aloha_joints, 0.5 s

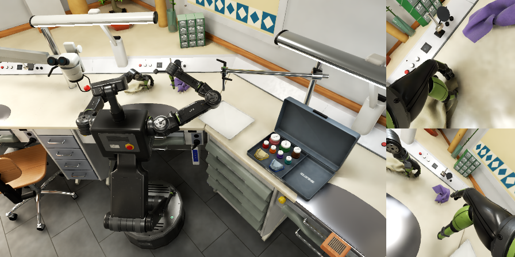R joints 115 63 -81 121 78 -83 55, 459 -230 247, 18 2 -98, 98 8 18, 96, tips 15 -12 123, 23 106 124, 6 106 125, -10 40 66, -21 39 60. L joints 83 9 -81 46 69 -50 16, 708 30 17, 7 -4 -100, -91 41 -8, 35, tips 15 -22 124, 24 -72 125, 6 -72 125, -10 -40 66, -21 -39 59. Torso joints 357. Base. Camera -938 -536 1235, 69 10 -71, 8 -99 -6
[1.446, 0.161, -1.411, 0.800, 1.211, -0.875, 0.273, 0.36, 0.015, -0.022, 0.124, 0.024, -0.072, 0.125, 0.006, -0.072, 0.125, -0.010, -0.040, 0.066, -0.021, -0.039, 0.059, 2.005, 1.094, -1.405, 2.110, 1.359, -1.450, 0.957, 1.00, 0.015, -0.012, 0.123, 0.023, 0.106, 0.124, 0.006, 0.106, 0.125, -0.010, 0.040, 0.066, -0.021, 0.039, 0.060, 0.357, 0.000, 0.000, 0.000]

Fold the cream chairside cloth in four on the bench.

[1.446, 0.163, -1.411, 0.804, 1.208, -0.872, 0.277, 0.29, 0.015, -0.027, 0.124, 0.023, -0.069, 0.125, 0.006, -0.068, 0.125, -0.010, -0.040, 0.066, -0.021, -0.039, 0.060, 2.006, 1.095, -1.405, 2.111, 1.360, -1.451, 0.957, 1.00, 0.015, -0.012, 0.123, 0.023, 0.106, 0.124, 0.005, 0.106, 0.125, -0.010, 0.040, 0.066, -0.021, 0.039, 0.060, 0.357, 0.000, 0.000, 0.000]
